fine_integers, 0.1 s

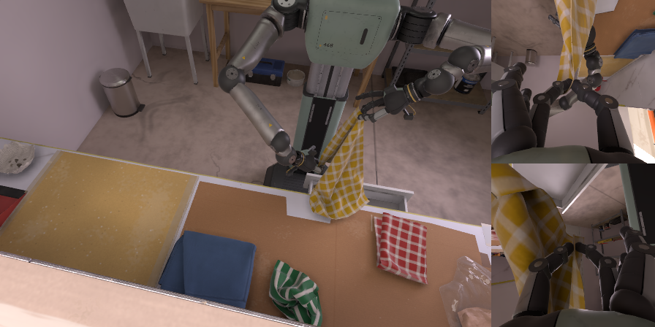R 408 0 956, -44 63 -64, -82 -57 0, 0, tips 0 -7 146, 23 77 145, 0 10 148, -23 86 142. L 408 83 1260, 1 -70 -71, 100 -5 7, 0, tips 0 5 143, 23 -77 145, 0 -6 148, -23 -78 145. Base. Camera 1233 -141 1979, -59 -13 -79, -22 98 1
40817,8,95612,-22555,11716,10475,0,0,-738,14627,2303,7708,14476,0,984,14776,-2303,8613,14179,40782,8275,125973,18183,16798,-6750,0,0,466,14346,2303,-7730,14498,0,-639,14835,-2303,-7801,14484,0,0,0

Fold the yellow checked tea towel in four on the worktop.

41829,625,95175,-22592,11792,10592,10,0,2017,12952,2303,7716,14469,0,-2912,12194,-2303,8675,14142,42123,9062,125466,18136,16829,-6932,0,0,-1687,13070,2303,-7798,14509,0,3235,12129,-2303,-7848,14447,266,150,6
